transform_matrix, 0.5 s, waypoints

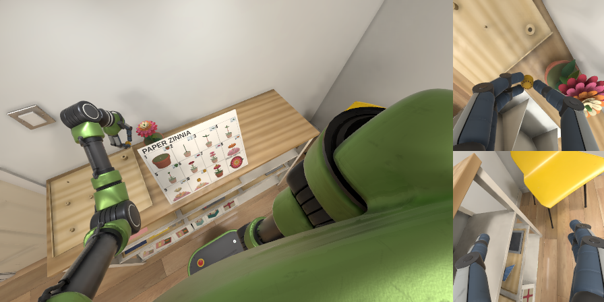R 201 -598 800, 37 -68 -63, -92 -20 -33, 126, tips 0 -75 146, 12 74 147, -12 74 147. L 682 138 1037, -2 4 -100, 73 -68 -4, 14, tips 0 16 145, 12 -16 146, -12 -14 146. Base. Camera 93 -34 1659, 46 -25 -85, -48 -88 0
right matrix: -0.095 -0.924 0.370 0.201 -0.706 -0.200 -0.679 -0.598 0.702 -0.326 -0.634 0.800; gripper: 0.126; thumb: 0.000 -0.075 0.146; index: 0.012 0.074 0.147; middle: -0.012 0.074 0.147
left matrix: 0.679 0.734 -0.025 0.682 0.734 -0.678 0.036 0.138 0.010 -0.043 -0.999 1.037; gripper: 0.014; thumb: 0.000 0.016 0.145; index: 0.012 -0.016 0.146; middle: -0.012 -0.014 0.146
base: 0.000 0.000 0.000

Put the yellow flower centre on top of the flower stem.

right matrix: -0.095 -0.924 0.370 0.201 -0.707 -0.199 -0.679 -0.598 0.701 -0.326 -0.634 0.800
left matrix: 0.627 0.779 -0.019 0.737 0.779 -0.626 0.040 0.049 0.019 -0.040 -0.999 1.074; gripper: 0.000; thumb: 0.000 0.014 0.144; index: 0.012 -0.015 0.145; middle: -0.012 -0.012 0.146
